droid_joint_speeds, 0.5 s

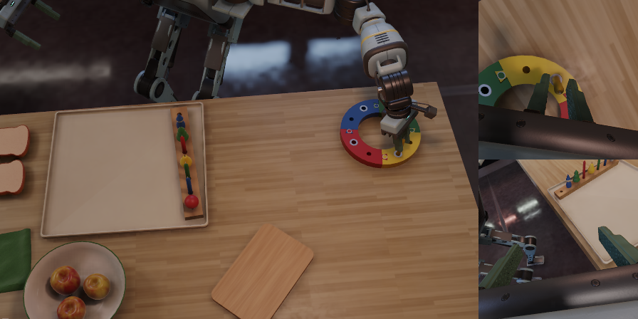R joints 86 48 -24 114 -62 89 -37, 441 -169 243, -11 82 -56, 99 15 2, 110. L joints 127 105 -93 70 -103 77 43, 275 843 78, 7 30 -95, 97 -24 0, 25. Torso joints 305. Base. Camera 1291 867 1464, -48 -25 -84, -43 90 -2

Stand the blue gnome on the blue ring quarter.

[0.00, 0.00, 0.00, 0.00, 0.00, 0.00, 0.00, 0.00, 0.13, 0.02, 0.42, 0.42, -0.15, 0.55, 0.07, 0.77, 0.001, 0.000, 0.000, 0.000]
